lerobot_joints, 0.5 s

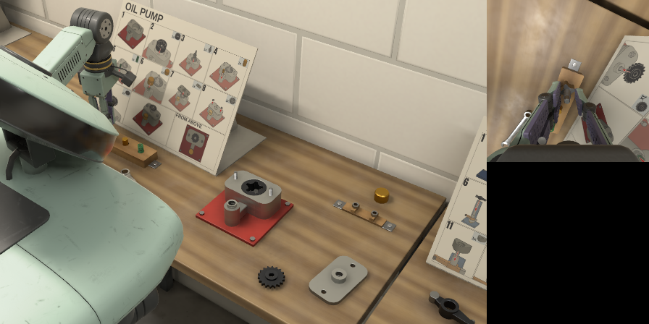R joints -82 101 81 68 83 103 82, 644 453 66, 0 0 -100, 94 35 0, 25. Torso joints 583. Base. Camera -171 -541 914, 64 46 -62, 59 -81 0
{"j1.pos": -82.1, "j2.pos": 101.4, "j3.pos": 80.7, "j4.pos": 68.1, "j5.pos": 82.8, "j6.pos": 102.7, "j7.pos": 81.8, "grip.pos": 21, "t1.pos": 582.6, "forward.pos": 0.0, "left.pos": 0.0, "turn_left.pos": 0.0}

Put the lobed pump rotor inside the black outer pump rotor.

{"j1.pos": -82.1, "j2.pos": 101.5, "j3.pos": 80.7, "j4.pos": 68.0, "j5.pos": 82.8, "j6.pos": 102.8, "j7.pos": 81.8, "grip.pos": 0, "t1.pos": 582.6, "forward.pos": 0.2, "left.pos": 0.0, "turn_left.pos": 0.0}
